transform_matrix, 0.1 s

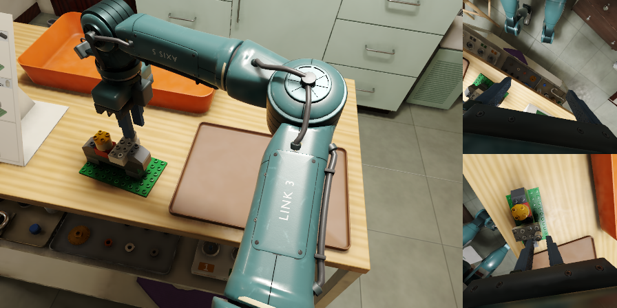R 518 -132 122, 0 0 -100, 86 -51 0, 25. L 332 119 217, 0 0 -100, 0 100 0, 110. Base. Camera 57 -202 589, 61 -17 -78, -19 -98 7
right matrix: 0.515 0.857 0.001 0.518 0.857 -0.515 0.004 -0.132 0.003 -0.001 -1.000 0.122; gripper: 0.025
left matrix: -1.000 0.000 0.000 0.332 0.000 1.000 -0.001 0.119 0.000 -0.001 -1.000 0.217; gripper: 0.110
base: 0.000 0.000 0.000

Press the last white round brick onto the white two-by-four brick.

right matrix: 0.530 0.848 0.001 0.508 0.848 -0.530 0.003 -0.164 0.003 -0.001 -1.000 0.136
left matrix: -1.000 -0.001 0.000 0.332 -0.001 1.000 -0.001 0.119 0.000 -0.001 -1.000 0.217
